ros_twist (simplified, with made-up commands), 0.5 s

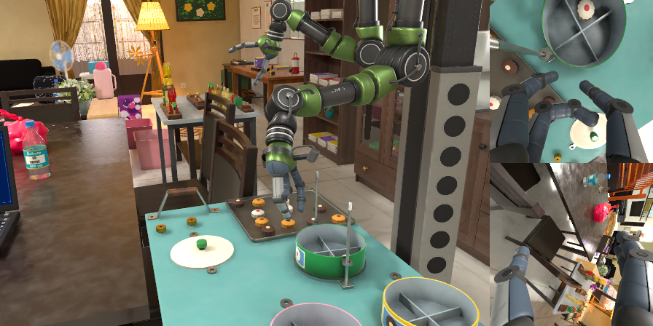R 476 -305 1146, 79 -17 -59, 58 -12 80, 126, tips 0 -75 146, 12 74 147, -12 74 147. L 401 450 900, -18 17 -97, 48 87 6, 7, tips 0 21 146, 12 -27 147, -12 22 98. Base. Camera 515 1289 1288, -2 -95 -31, -100 3 -3

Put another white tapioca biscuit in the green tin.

right_twist: {linear: {x: -0.001, y: 0.000, z: 0.000}, angular: {x: 0.00, y: 0.00, z: 0.00}}
right_gripper: {position: 0.126}
right_thumb: {thumb_x: 0.000, thumb_y: 0.000, thumb_z: 0.000}
right_index: {index_x: 0.000, index_y: 0.000, index_z: 0.000}
right_middle: {middle_x: 0.000, middle_y: 0.000, middle_z: 0.000}
left_twist: {linear: {x: -0.015, y: -0.224, z: -0.022}, angular: {x: 0.00, y: 0.01, z: -0.04}}
left_gripper: {position: 0.006}
left_thumb: {thumb_x: 0.000, thumb_y: 0.000, thumb_z: 0.000}
left_index: {index_x: 0.000, index_y: 0.000, index_z: 0.000}
left_middle: {middle_x: 0.000, middle_y: 0.000, middle_z: 0.000}
cmd_vel: {linear: {x: 0.000, y: 0.000}, angular: {z: 0.000}}
